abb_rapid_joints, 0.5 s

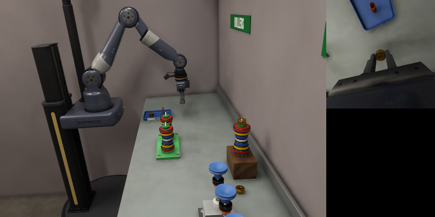R joints -4 43 87 0 49 8, 526 30 96, 1 1 -100, 8 100 1, 29. Torso joints 520. Base. Camera 487 -1329 580, -5 93 -36, 100 2 -9
MoveAbsJ [-3.5,43.3,87.1,0.5,49.1,7.7], vmax, fine, tool0;
g_MoveTo 28.9;
Set_torso [519.7];
Set_base [0.0,0.0,0.0];

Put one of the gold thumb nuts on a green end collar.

MoveAbsJ [10.8,37.3,89.9,-0.1,52.3,-10.4], vmax, fine, tool0;
g_MoveTo 20.1;
